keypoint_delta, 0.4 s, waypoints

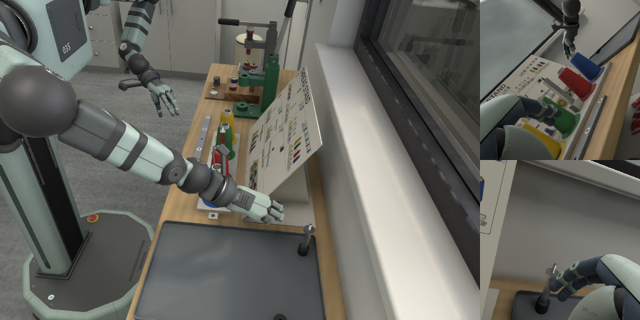R 98 555 518, 45 81 39, 82 -19 -54, 38, tips 12 14 104, 20 65 105, 5 65 105, -9 34 56. L -201 593 964, 34 87 -36, -61 49 62, 81, tips 13 11 103, 20 -89 104, 5 -89 105, -8 -34 56. Base. Camera 1430, 4 62 78, 100 -7 0

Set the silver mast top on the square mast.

R555561465527495495519493471t500500500i500500500m500500500r500500500 L500501501500500501500500501t500500500i500500500m500500500r500500500 B500500500
